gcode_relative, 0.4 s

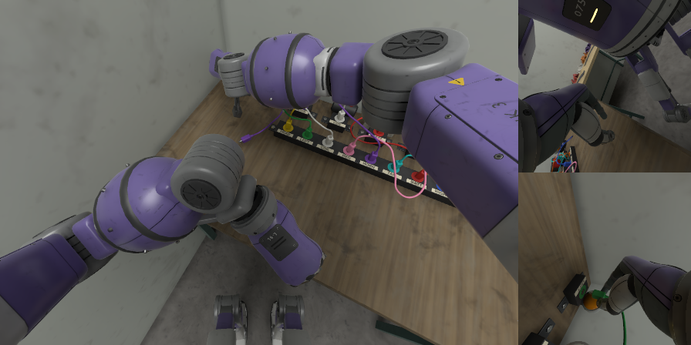R 709 67 72, 73 -37 -57, 45 89 -1, 2, tips 15 35 124, 16 59 125, 7 45 63, -10 43 55. L 205 -67 95, 17 -38 -91, 83 55 -8, 15, tips 15 -26 124, 15 -67 126, 6 -44 75, -10 -40 66. Base. Head 0 62. Camera 155 0 482, 47 0 -88, 0 -100 0

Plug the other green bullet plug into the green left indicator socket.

T1 G91 G1 X2.0 Y-0.1 Z-2.3 A0.0 B0.0 C0.0 S0.4
T2 G91 G1 X0.0 Y0.0 Z0.0 A0.0 B0.0 C0.0 S14.4
